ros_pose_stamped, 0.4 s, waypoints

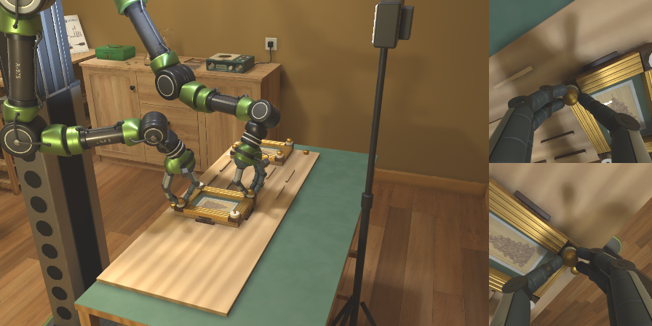R 373 -98 888, -5 -4 -100, -78 -62 7, 16, tips 0 -19 145, 12 16 146, -12 14 146. L 561 6 888, 4 5 -100, -61 -79 -7, 16, tips 0 19 145, 12 -13 146, -12 -15 147. Camera 888 -1212 1572, -25 87 -43, 96 27 -1
right_pose: {position: {x: 0.3727, y: -0.0979, z: 0.8883}, orientation: {x: 0.901, y: -0.433, z: -0.015, w: 0.030}}
right_gripper: {position: 0.0164}
right_thumb: {thumb_x: 0.0000, thumb_y: -0.0187, thumb_z: 0.1451}
right_index: {index_x: 0.0115, index_y: 0.0159, index_z: 0.1460}
right_middle: {middle_x: -0.0115, middle_y: 0.0138, middle_z: 0.1464}
left_pose: {position: {x: 0.5615, y: 0.0056, z: 0.8881}, orientation: {x: -0.945, y: 0.326, z: -0.010, w: 0.031}}
left_gripper: {position: 0.0163}
left_thumb: {thumb_x: 0.0000, thumb_y: 0.0193, thumb_z: 0.1447}
left_index: {index_x: 0.0115, index_y: -0.0133, index_z: 0.1459}
left_middle: {middle_x: -0.0115, middle_y: -0.0149, middle_z: 0.1466}

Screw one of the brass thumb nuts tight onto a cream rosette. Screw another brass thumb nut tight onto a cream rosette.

right_pose: {position: {x: 0.3724, y: -0.0971, z: 0.8882}, orientation: {x: 0.997, y: 0.064, z: 0.001, w: 0.033}}
right_gripper: {position: 0.0162}
right_thumb: {thumb_x: 0.0000, thumb_y: -0.0180, thumb_z: 0.1447}
right_index: {index_x: 0.0115, index_y: 0.0156, index_z: 0.1457}
right_middle: {middle_x: -0.0115, middle_y: 0.0140, middle_z: 0.1463}
left_pose: {position: {x: 0.5621, y: 0.0061, z: 0.8883}, orientation: {x: -0.979, y: -0.200, z: 0.008, w: 0.033}}
left_gripper: {position: 0.0157}
left_thumb: {thumb_x: 0.0000, thumb_y: 0.0190, thumb_z: 0.1445}
left_index: {index_x: 0.0115, index_y: -0.0133, index_z: 0.1457}
left_middle: {middle_x: -0.0115, middle_y: -0.0138, middle_z: 0.1461}
